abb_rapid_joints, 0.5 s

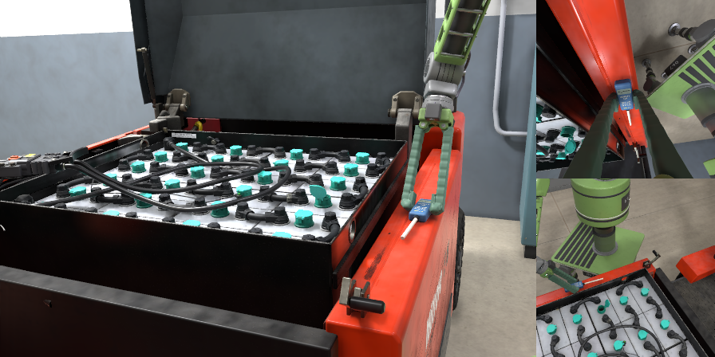R joints 99 78 71 23 57 -156, 90 -538 26, 38 32 -87, -64 77 0, 37. Torso joints 95. Camera 795 373 449, -33 -89 -30, -93 36 -5
MoveAbsJ [99.1,77.6,71.2,23.1,56.9,-155.7], vmax, fine, tool0;
g_MoveTo 36.8;
Set_torso [94.6];

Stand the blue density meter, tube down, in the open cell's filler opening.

MoveAbsJ [95.4,65.3,84.9,19.9,47.4,-149.7], vmax, fine, tool0;
g_MoveTo 26.2;
